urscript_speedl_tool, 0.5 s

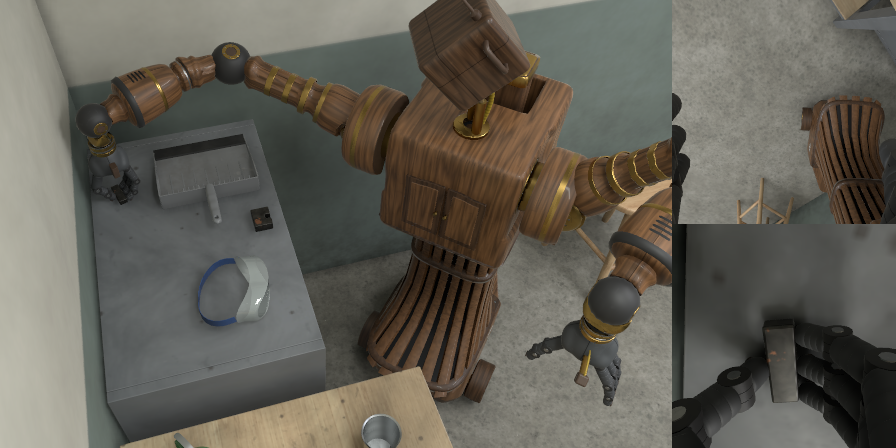R -527 1241 1132, 0 100 0, 83 0 55, 17, tips 0 -19 146, 23 16 148, 0 16 147, -23 16 147. L 444 1121 585, 0 100 0, -88 0 48, 126, tips 0 76 145, 23 -74 147, 0 -74 147, -23 -74 147. Camera 1259, 1 77 64, 100 -1 0

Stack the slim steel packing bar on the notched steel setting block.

speedl(in_tool([-0.008, 0.007, -0.032, 0.00, 0.00, 0.00]), a=5) # right
rq_move(254) # right
set_thumb([0.000, 0.035, -0.012]) # right
set_index([0.000, -0.018, -0.007]) # right
set_middle([0.000, -0.018, -0.006]) # right
set_ring([0.000, -0.013, -0.005]) # right
speedl(in_tool([0.000, 0.001, 0.000, 0.00, 0.00, 0.00]), a=5) # left
rq_move(0) # left
set_thumb([0.000, 0.000, 0.000]) # left
set_index([0.000, 0.000, 0.000]) # left
set_middle([0.000, 0.000, 0.000]) # left
set_ring([0.000, 0.000, 0.000]) # left
